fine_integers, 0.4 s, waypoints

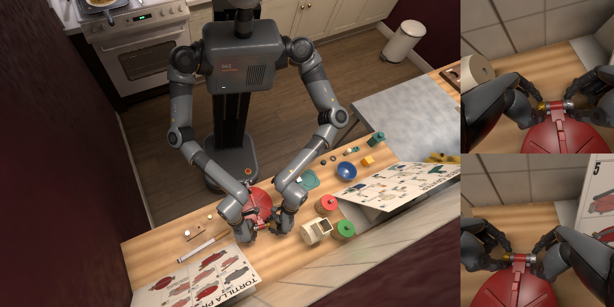R 652 -17 36, -28 52 -81, 91 -13 -40, 8, tips 16 31 123, 25 66 125, 6 45 64, -14 42 56. L 647 59 34, -20 -48 -85, -83 -38 41, 10, tips 16 -28 123, 25 -64 124, 6 -45 64, -14 -43 57. Base. Camera 810 -173 1070, -44 10 -89, 14 99 4
65246,-1696,3566,-19845,-15490,-1347,824,1624,3080,12260,2525,6628,12508,560,4480,6406,-1351,4230,5628,64653,5898,3415,22421,-13094,966,970,1644,-2838,12282,2506,-6400,12444,560,-4517,6352,-1351,-4256,5736,0,0,0

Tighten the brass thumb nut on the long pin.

65080,-1563,3646,-19872,-17415,-5641,987,1624,2880,12260,2516,6655,12495,560,4380,6706,-1351,4130,5928,64619,5724,3823,20628,-10713,-3156,1225,1644,-2638,12282,2519,-6647,12483,560,-4417,6852,-1351,-4156,6136,2,0,3
